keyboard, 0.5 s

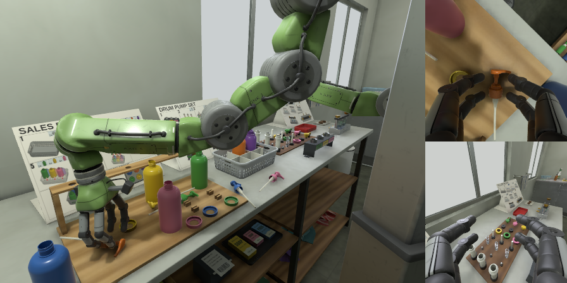R 351 133 1115, 14 24 96, 99 0 -14, 68, tips 18 -42 147, 18 42 147, -18 42 146, -18 -42 147. L -247 387 461, 14 99 -2, -13 0 -99, 38, tips 19 27 147, 18 -27 147, -18 -27 147, -18 27 146. Base. Camera 1276, 0 31 95, 100 0 0

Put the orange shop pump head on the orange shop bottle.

L> f16
